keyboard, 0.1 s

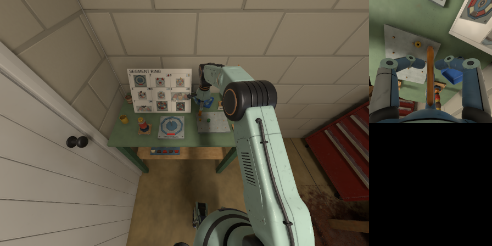R 111 601 560, -1 100 0, 16 0 99, 21, tips 0 -20 131, 15 9 130, -15 9 130. Base. Camera 713, 0 82 58, 100 0 0

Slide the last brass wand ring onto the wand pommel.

> f2 z7
